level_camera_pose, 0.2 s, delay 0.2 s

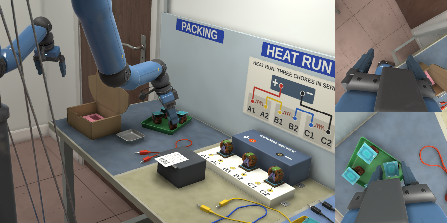R 53 664 1577, 34 94 8, 24 -1 -97, 54. L -471 545 1746, 5 94 34, 99 0 -13, 94. Base. Camera 719, 2 37 93, 100 -5 0
R513666644534594508524499403054 L382636686505594534599500487094 B500500500

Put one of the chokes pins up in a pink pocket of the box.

R513666644534594508524499403042
